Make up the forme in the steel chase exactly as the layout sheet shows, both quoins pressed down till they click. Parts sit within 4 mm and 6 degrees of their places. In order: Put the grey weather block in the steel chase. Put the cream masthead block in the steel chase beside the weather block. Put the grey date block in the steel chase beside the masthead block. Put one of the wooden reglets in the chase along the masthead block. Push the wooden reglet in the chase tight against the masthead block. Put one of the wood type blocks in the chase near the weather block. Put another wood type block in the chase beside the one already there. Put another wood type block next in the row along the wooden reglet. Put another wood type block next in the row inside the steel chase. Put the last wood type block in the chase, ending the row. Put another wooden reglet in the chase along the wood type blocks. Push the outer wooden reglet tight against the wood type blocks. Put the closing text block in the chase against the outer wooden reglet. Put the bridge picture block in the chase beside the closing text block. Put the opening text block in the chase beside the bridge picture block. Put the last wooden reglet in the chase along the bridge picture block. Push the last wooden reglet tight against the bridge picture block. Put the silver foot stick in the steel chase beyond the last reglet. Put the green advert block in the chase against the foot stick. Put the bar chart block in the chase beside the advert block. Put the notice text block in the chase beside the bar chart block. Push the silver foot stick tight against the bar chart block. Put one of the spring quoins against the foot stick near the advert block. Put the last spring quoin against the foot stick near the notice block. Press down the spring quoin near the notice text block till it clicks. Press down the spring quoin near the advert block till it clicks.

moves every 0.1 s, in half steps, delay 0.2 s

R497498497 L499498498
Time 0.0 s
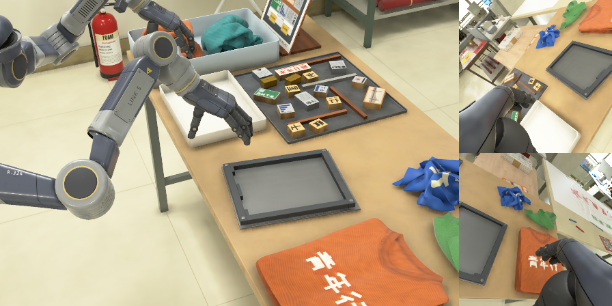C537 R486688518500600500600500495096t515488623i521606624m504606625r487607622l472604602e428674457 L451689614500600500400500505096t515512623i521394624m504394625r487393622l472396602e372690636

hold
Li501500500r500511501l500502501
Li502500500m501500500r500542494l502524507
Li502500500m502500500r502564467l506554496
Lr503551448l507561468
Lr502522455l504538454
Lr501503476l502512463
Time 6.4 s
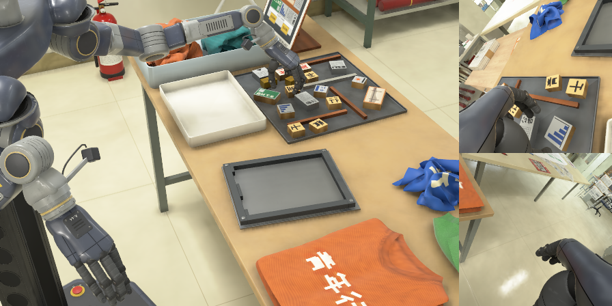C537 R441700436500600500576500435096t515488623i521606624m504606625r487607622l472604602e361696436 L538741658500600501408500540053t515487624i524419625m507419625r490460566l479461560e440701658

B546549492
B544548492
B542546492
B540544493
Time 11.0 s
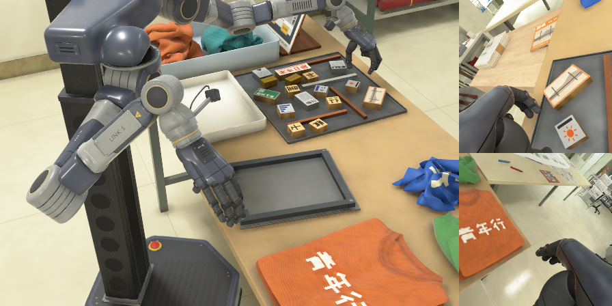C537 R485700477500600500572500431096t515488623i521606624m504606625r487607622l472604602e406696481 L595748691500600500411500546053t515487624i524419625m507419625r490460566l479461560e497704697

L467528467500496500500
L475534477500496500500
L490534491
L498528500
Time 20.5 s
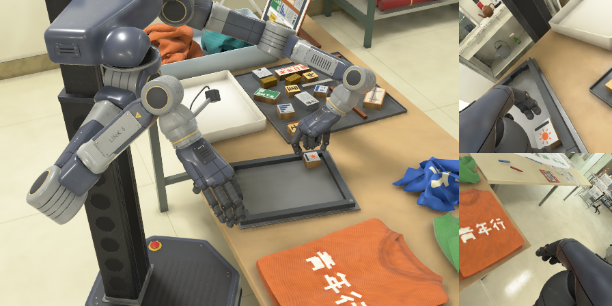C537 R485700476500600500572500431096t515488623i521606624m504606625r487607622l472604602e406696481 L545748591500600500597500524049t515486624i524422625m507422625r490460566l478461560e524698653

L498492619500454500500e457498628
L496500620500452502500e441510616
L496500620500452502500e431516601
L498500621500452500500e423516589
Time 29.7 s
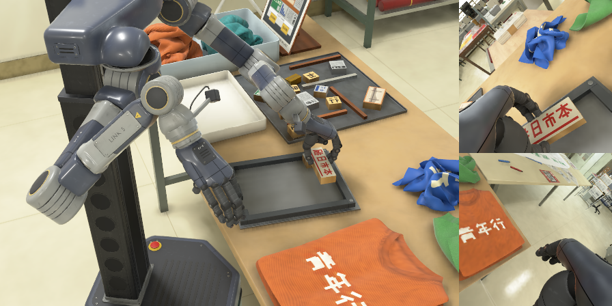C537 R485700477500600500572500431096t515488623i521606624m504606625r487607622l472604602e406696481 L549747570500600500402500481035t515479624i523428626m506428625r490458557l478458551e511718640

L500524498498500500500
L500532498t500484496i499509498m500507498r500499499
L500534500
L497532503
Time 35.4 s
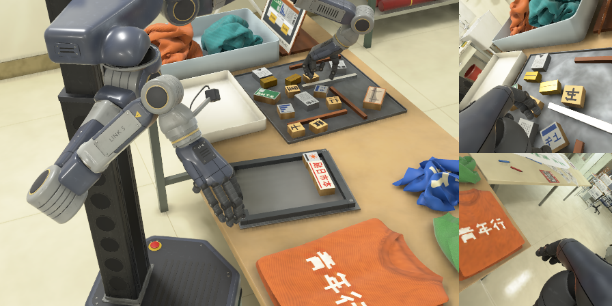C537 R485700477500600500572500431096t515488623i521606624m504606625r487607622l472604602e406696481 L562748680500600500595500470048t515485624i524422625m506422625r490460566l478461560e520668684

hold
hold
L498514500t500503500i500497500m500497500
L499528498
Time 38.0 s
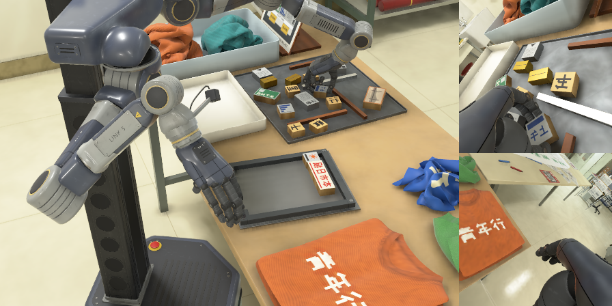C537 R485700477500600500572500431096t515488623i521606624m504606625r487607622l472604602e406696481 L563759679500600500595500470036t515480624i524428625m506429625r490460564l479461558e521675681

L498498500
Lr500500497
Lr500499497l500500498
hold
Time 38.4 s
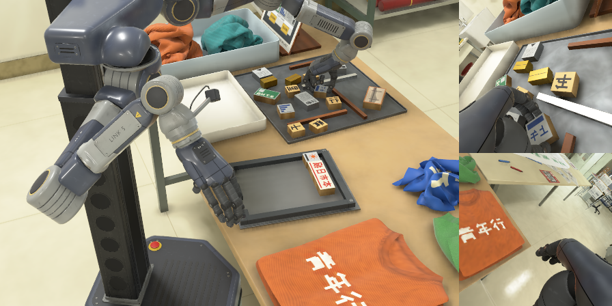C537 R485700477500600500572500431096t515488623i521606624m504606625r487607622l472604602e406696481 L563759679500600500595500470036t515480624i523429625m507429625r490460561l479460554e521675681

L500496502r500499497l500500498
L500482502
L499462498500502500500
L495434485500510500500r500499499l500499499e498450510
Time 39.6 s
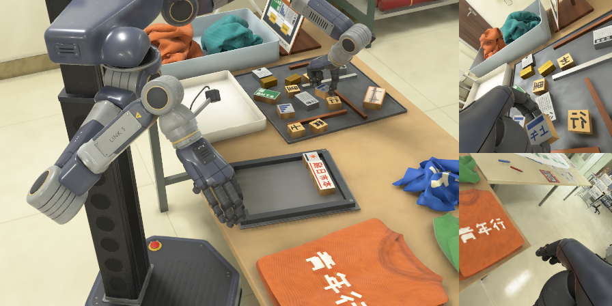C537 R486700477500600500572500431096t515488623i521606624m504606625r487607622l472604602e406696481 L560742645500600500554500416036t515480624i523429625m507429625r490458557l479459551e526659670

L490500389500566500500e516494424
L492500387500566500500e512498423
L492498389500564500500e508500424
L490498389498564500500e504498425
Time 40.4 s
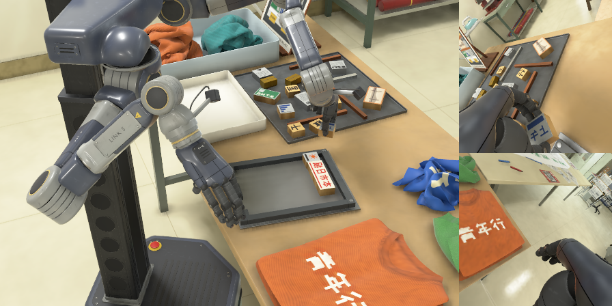C537 R485700477500600500572500431096t515488623i521606624m504606625r487607622l472604602e406696481 L557742594500600500456500410036t515480624i523429625m507429625r490458557l479459551e529656637

L492498389499566498500e488504439
L492500389498566500500e486504445
L491500391498564500500e485506449
L492502397498562500500e485508451
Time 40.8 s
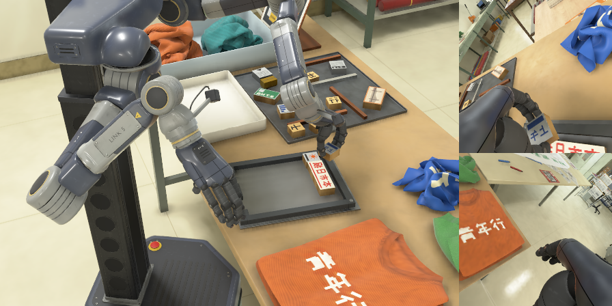C537 R485700476500600500572500431096t515488623i521606624m504606625r487607622l472604602e406696481 L555742569500600500418500443036t515480624i523429625m507429625r490458557l479459551e526657623

L493508408498556500500
L495520443498536500500
L497528479498514500500
L500518498t500488498i500505499r499499499l500499500
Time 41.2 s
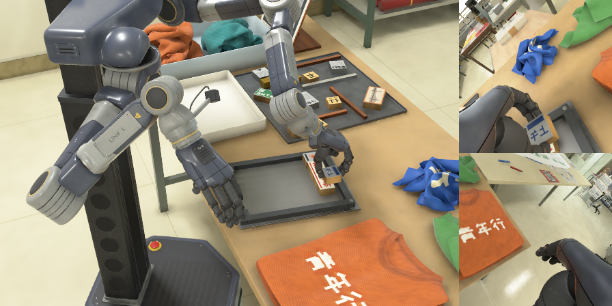C537 R485700476500600500572500431096t515488623i521606624m504606625r487607622l472604602e406696481 L553744549500600500402500480036t515480624i523429625m507429625r490458557l479459551e524660615

hold
hold
hold
L500512500
L501526496
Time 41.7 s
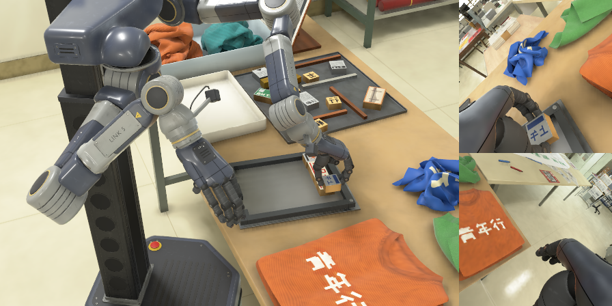C537 R485700477500600500572500431096t515488623i521606624m504606625r487607622l472604602e406696481 L553747548500600500402500481036t515480624i524429625m507429625r490457556l478458551e524661614

L499530498
L498526501
L497514505
L498504510
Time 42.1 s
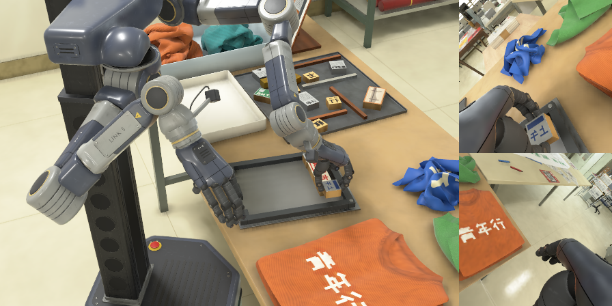C537 R485700476500600500572500431096t515488623i521606624m504606625r487607622l472604602e406696481 L554752547500600500402500481036t515480624i524429625m507429625r490457556l478458551e523666613

L498502510
L499506506e498498493
L498510501e496502491
L498512501
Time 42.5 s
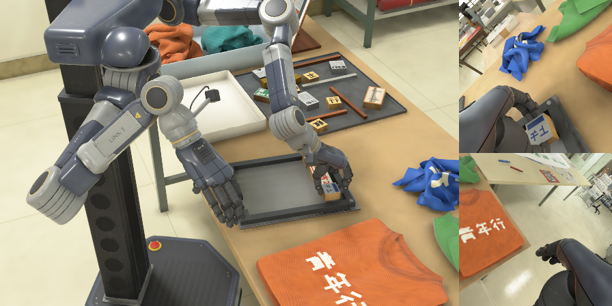C537 R485700477500600500572500431096t515488623i521606624m504606625r487607622l472604602e406696481 L553754549500600499402500481036t515480624i524429625m507429625r490457556l478458551e523666613

L500514502
L500512502
L498508501
hold
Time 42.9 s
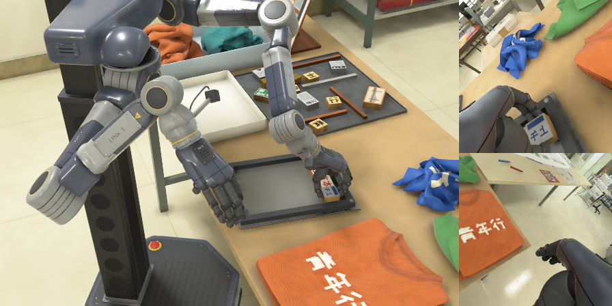C537 R485700476500600500572500431096t515488623i521606624m504606625r487607622l472604602e406696481 L554758549500600500402500481036t515480624i524429625m507429625r490457556l478458551e523668612

hold
hold
Lt500494499i500502499m500503499
Lt500499500i500501500m500501500
Lt500502500i500498500m500498500
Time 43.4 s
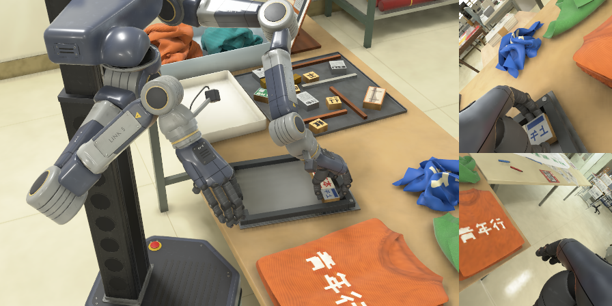C537 R485700476500600500572500431096t515488623i521606624m504606625r487607622l472604602e406696481 L553758548500600500402500481036t515480624i524429625m507429625r490457556l478458551e523668612

Lt500503500i500497500m500497500
Lt500504500i500496500m500496500
L500498502t500504500i500495500m500494500r500501502l500501501
Lt500502500r501503503l501502505
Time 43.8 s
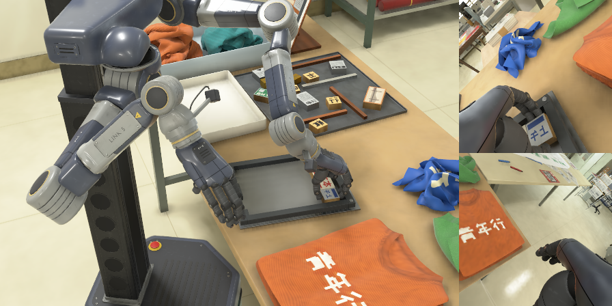C537 R485700476500600500572500431096t515488623i521606624m504606625r487607622l472604602e406696481 L553758548500600500402500481042t515483624i524426625m507426625r490457556l478458551e523668612

Lr500502506l500501503
Li500499500r500501504l501501505
Lm499497500l500501504
Lr500500502
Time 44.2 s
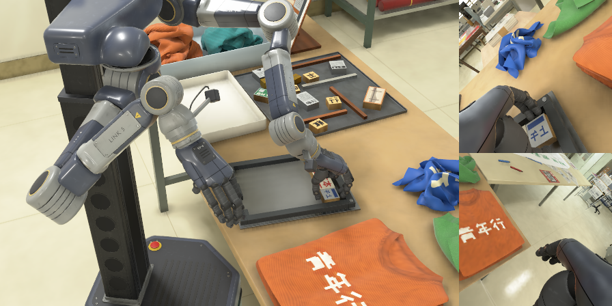C537 R485700476500600500572500431096t515488623i521606624m504606625r487607622l472604602e406696481 L553758548500600500402500481047t515485624i524423625m507423625r490460561l478460555e523668612

L500498502r500500502l500501502
L500496502i500499500m500497501r500500502
L500494502r500500502l501500501
L499480504m500497501r500500502
L497460503r500500502
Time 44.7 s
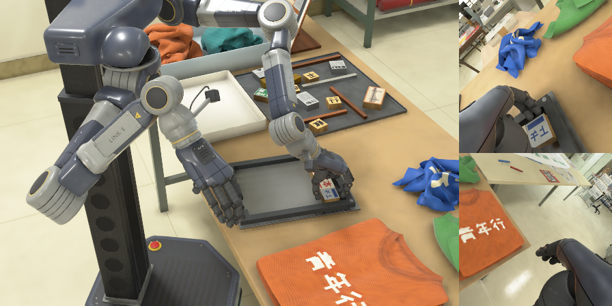C537 R485700476500600500572500431096t515488623i521606624m504606625r487607622l472604602e406696481 L553758548500600500402500481048t515485624i524422625m506422625r490460564l478461559e523668612

L498442518500506500500m500501500e510456527
L500430543502518500500e518436556
L505440575501532506500e526438599
L508468603500542518500e525452636
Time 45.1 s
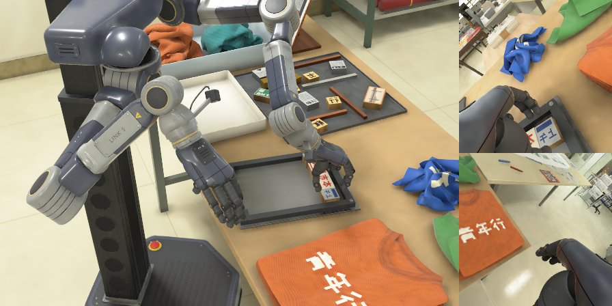C537 R485700476500600500572500431096t515488623i521606624m504606625r487607622l472604602e406696481 L553748551500600500401500485049t515485624i524422625m506420626r490460566l479461559e525658619

L511490618500548525500e514468647
L510498620502550525500e499478640
L507500617505550522500e487488631
L505500616505550515500e477496622
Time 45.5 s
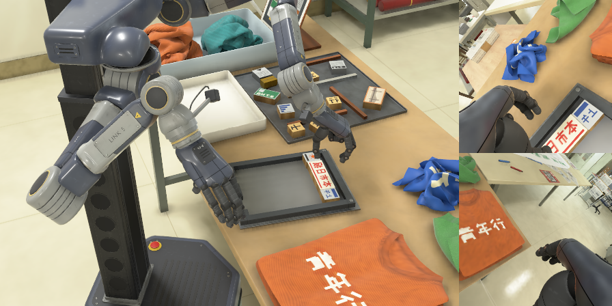C537 R486700477500600500572500431096t515488623i521606624m504606625r487607622l472604602e406696481 L555742574487599503402487517049t515485624i524422625m506421626r490460566l479461559e528650650

L506498619504552509500e468500618
L506498619501552502500e458506615
L505500618497550497500e448518613
L503500618494550492500e436530614
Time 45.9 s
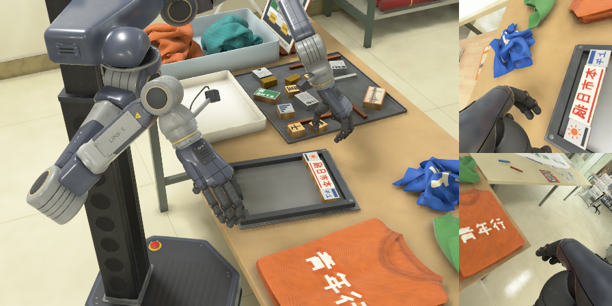C537 R485700476500600501572500431096t515488623i521606624m504606625r487607622l472604602e406696481 L557742600481597513418477552049t515485624i524422625m506421626r490460566l479461559e521649677

L501500615490548489500e421560617
L502500612486548488500e402616618
L503504610482546488500e393644594
L503520599482540490500e409628552
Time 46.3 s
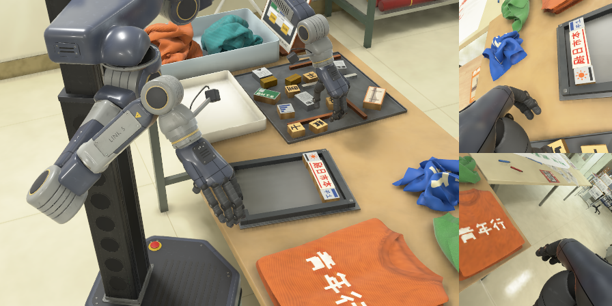C537 R485700477500600500572500431096t515488623i521606624m504606625r487607622l472604602e406696481 L558742625491599512441485580049t515485624i524422625m506421626r490460566l479461559e503664704

L502536577485532492500e442592519
L501540539493518496500e475550502
L500534510
hold
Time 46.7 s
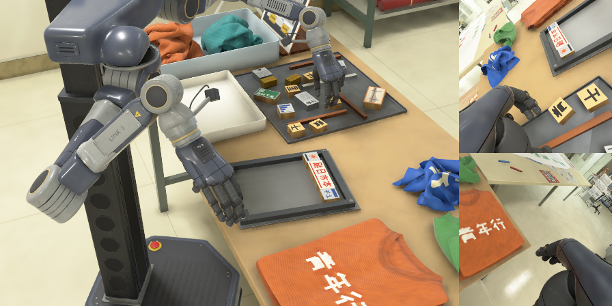C537 R485699477500600500572500431096t515488623i521606624m504606625r487607622l472604602e406696481 L560747644500600500464500593049t515485624i524422625m506421626r490460566l479461559e489685711

L498502500
hold
hold
L498512500t500494500i500506500m500507499
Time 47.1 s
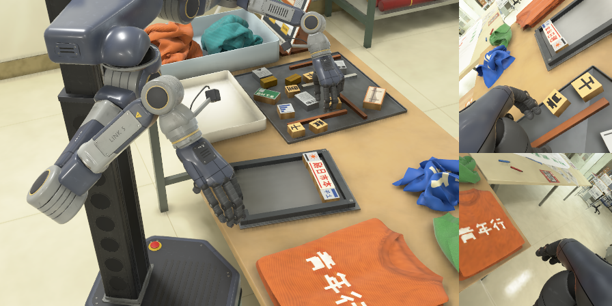C537 R485700477500600500572500431096t515488623i521606624m504606625r487607622l472604602e406696481 L560750644500600500465500594049t515485624i524422625m506421626r490460566l479461559e489686710

L498524500t500495500m500506500
L498526500t500495499i499502500m500503499r500500499l500500499
L498524500t500498500i500502500m500502500r500500501l500500501
L498524501t500496500i500504500m500505500r500500501l500500501
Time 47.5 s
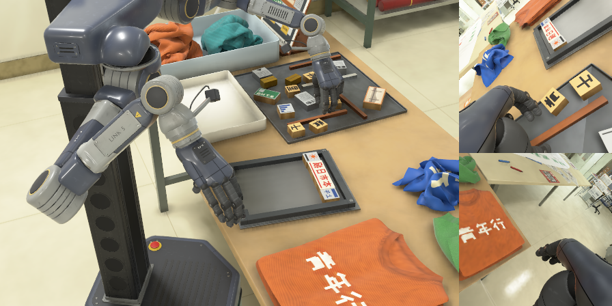C537 R485700477500600500572500431096t515488623i521606624m504606625r487607622l472604602e406696481 L560754644500600500465500594039t515481624i524427625m506427625r490460566l479461559e489689710

L498522501i500504500m500504500r500500501
L500516500t500496500i500504500m500505500
L500514500t500496500i500503500l500500499e505502497
L498512500i500501500m500502500r500500499
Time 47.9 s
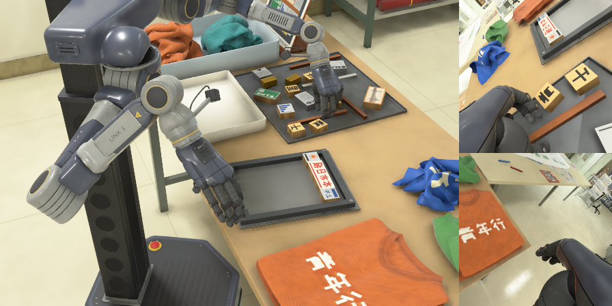C537 R485700477500600500572500431096t515488623i521606624m504606625r487607622l472604602e406696481 L560759644500600500465500594032t515477624i524430625m506430625r490460566l479461560e489692708

L498508501i500502500
L498504501t500498500i500501500m500502500
Lt500493499i500503500m500504499r500500498l501500498
Lt501489497i499505499m500505498r500500497l501500497
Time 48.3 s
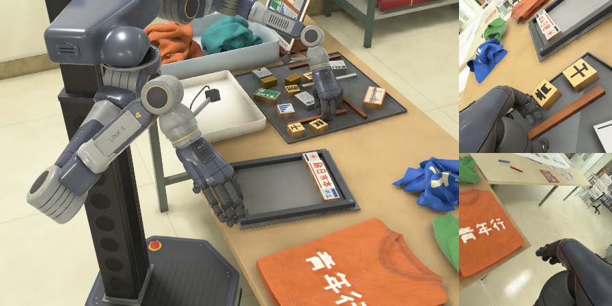C537 R485700477500600500572500431096t515488623i521606624m504606625r487607622l472604602e406696481 L560762644500600500465500594026t515474624i524433625m506433625r490460566l478461559e489692708

Lt500501500i500500501m500498500r500500501l500500501
Li500498500l500500502
Li501496501r500500502l500500502
Lt500498501i500504501m500503501
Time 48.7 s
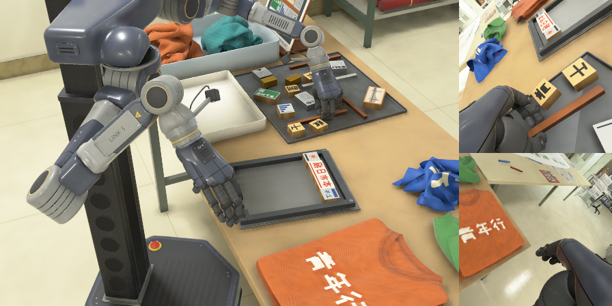C537 R485700477500600500572500431096t515488623i521606624m504606625r487607622l472604602e406696481 L560762644500600500465500594018t516468623i523436625m506435624r490460565l479461558e489692708

Li500504500
Lt500495500i500506500m500505500
Lt500495500i500507500m500505500
Lt500495500i500505500m500505500
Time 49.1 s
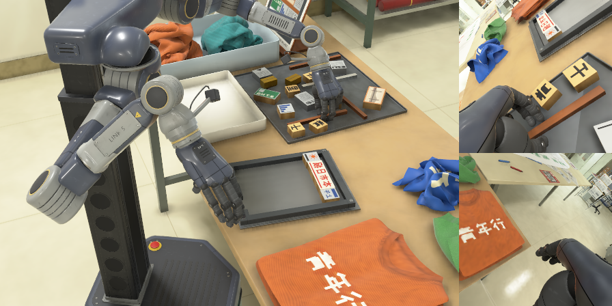C537 R485700477500600500572500431096t515488623i521606624m504606625r487607622l472604602e406696481 L560761644500600500465500594018t515470625i524437626m506436626r490460566l479461560e489692708

Lt500495500i500507500m500505500
Lt499500500i500503499m500505500
Lt500497499i500503499m500501499
Lt500492497i499504498m500502498r500500499l500500499
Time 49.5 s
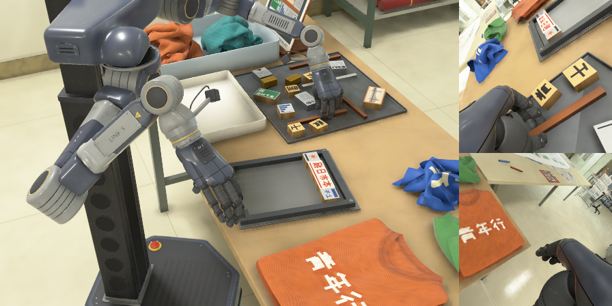C537 R485700477500600500572500431096t515488623i521606624m504606625r487607622l472604602e406696481 L560761644500600500465500594010t515466625i524442627m506442626r490460566l479461560e489692708

Lt501487496i499506498m500503498r500500497l501500497
Lt501486496i498507498m500505498
Lr500500497l501499497
Lt502488496r500500497l501500497
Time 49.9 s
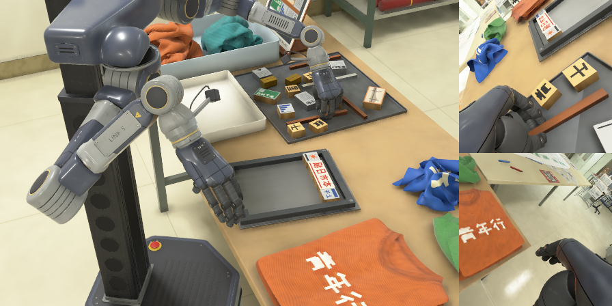C537 R485700477500600500572500431096t515488623i521606624m504606625r487607622l472604602e406696481 L560761644500600500465500594008t515465624i524443626m506442625r490460564l479461558e489692708

Ll500500498
Li499507497r500500497l500500498
hold
Lr500499497l500499498
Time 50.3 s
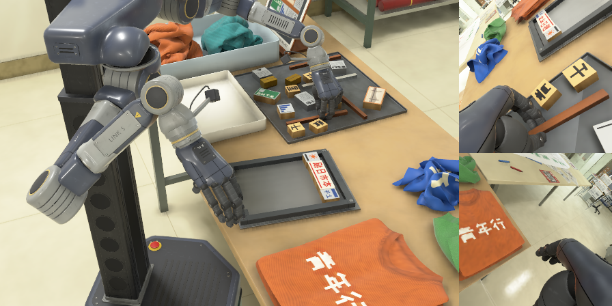C537 R485700477500600500572500431096t515488623i521606624m504606625r487607622l472604602e406696481 L560761644500600500465500594008t515465624i524443626m506442625r490460561l479461555e489692708

L498494500
L498478501
L499448498500498500500r500499498l500499499
L495416488500494500500e503448515
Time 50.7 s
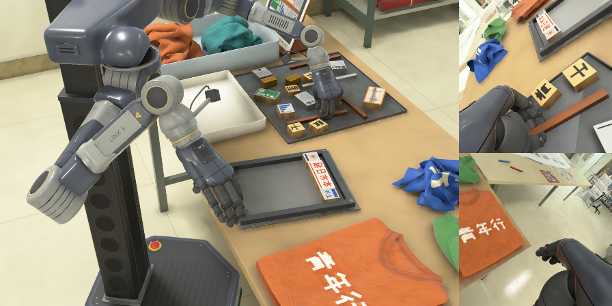C537 R485700477500600500572500431096t515488623i521606624m504606625r487607622l472604602e406696481 L560761644500600500465500594008t515465624i524443626m506442625r490459558l479460553e489691709

L487416468500484500500e507434514
L479444442500468500500r499498499l500499499e515428508
L475468426500458502500e528428496
L475484426498458501500e539426485
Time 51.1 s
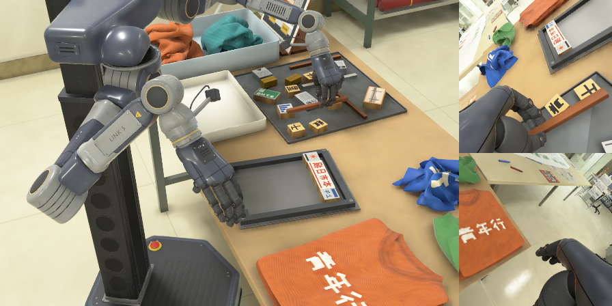C537 R485700477500600500572500431096t515488623i521606624m504606625r487607622l472604602e406696481 L558745639500600500456500590008t515465624i524443626m506442625r490458556l478459552e491678711

L475494432498462501500e545440474
L475498434498464501500e547472468
L473500432498462501500
L471500423498456501500
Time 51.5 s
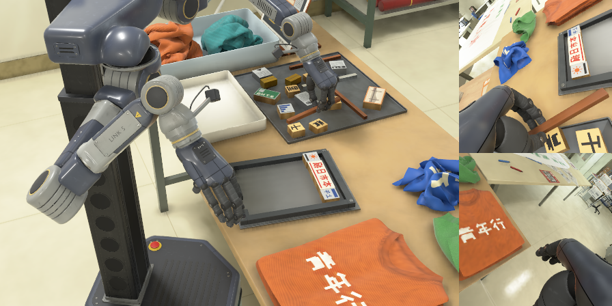C537 R485700477500600500572500431096t515488623i521606624m504606625r487607622l472604602e406696481 L552742623499600500431499573008t515465624i524443626m506442625r490457556l478458551e500666706

L473498415498450501500
L471498405498444500500e576572407
L466498393498438500500e587564371
L462498386496436499500e580558336
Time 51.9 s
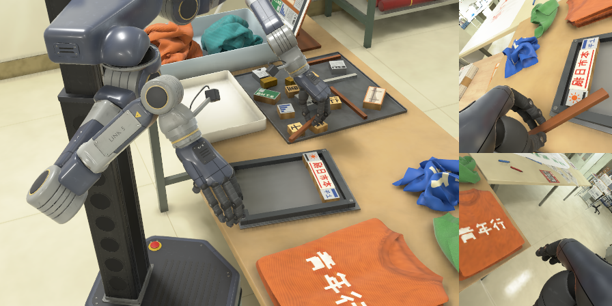C537 R485700477500600500572500431096t515488623i521606624m504606625r487607622l472604602e406696481 L546742605498600498411499545008t515465624i524443626m506442625r490457556l478458551e513680692

L460500385498436500500e562548317
L462510394498440500500e534542323
L464524409498446500500t503488497m500506497e507540343
L475532443500464500500
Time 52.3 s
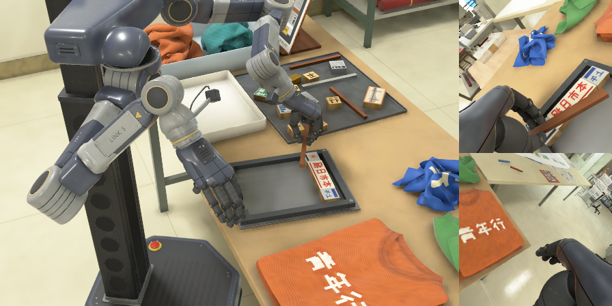C537 R486700476500600500572500431096t515488623i521606624m504606625r487607622l472604602e406696481 L538742580500600495400500499008t515465624i524443626m506442625r490457556l478458551e526691655

L489534479
L498524500
L499510504498500500500
hold
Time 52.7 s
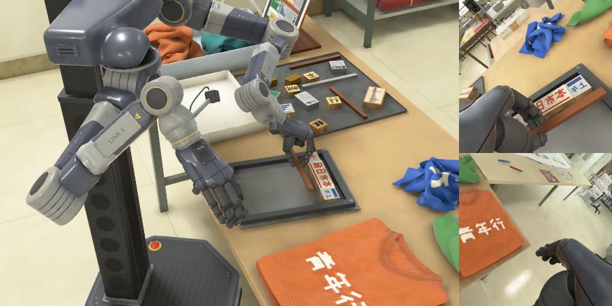C537 R485700476500600500572500431096t515488623i521606624m504606625r487607622l472604602e406696481 L534749569501600495403500478008t516465625i524443626m507442625r490457556l478458551e525696642

hold
L500514500492504498500
L500530500486506497500
L499536504490504498500e493514519
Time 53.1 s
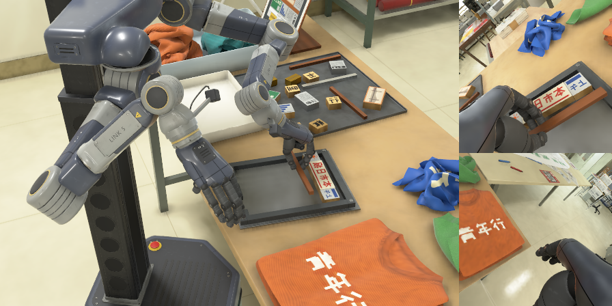C537 R485700476500600500572500431096t515488623i521606624m504606625r487607622l472604602e406696481 L534750569502600494403500478008t516465625i524443626m507442625r490457556l478458551e525697643

L499532504496502499500
L499520506
L498508510
L498504508502500500500
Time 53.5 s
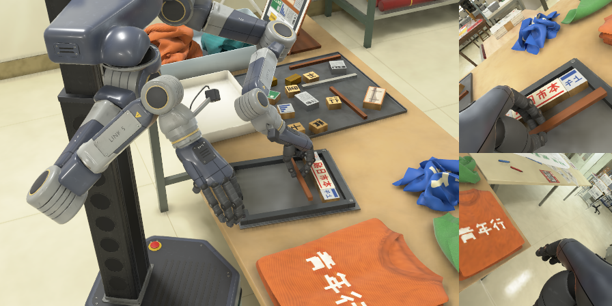C537 R485700477500600500572500431096t515488623i521606624m504606625r487607622l472604602e406696481 L535758569502599488402500481008t516465625i524443626m507442625r490457556l478458551e523700646

L498504501506500501500
L498506500508500502500
L500506500506500501500
L498506500506500501500
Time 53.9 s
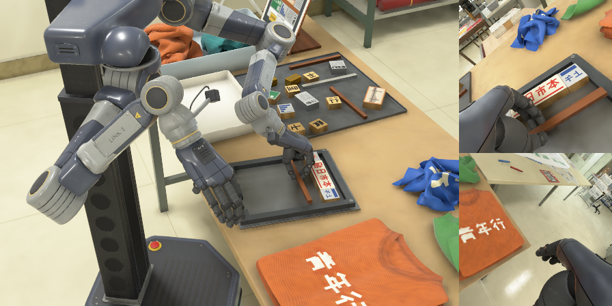C537 R485700477500600500572500431096t515488623i521606624m504606625r487607622l472604602e406696481 L534759570502600491402500480008t516465625i524443626m507442625r490457556l478458551e523700645

L498506500
L498502500502500500500
hold
L500500502
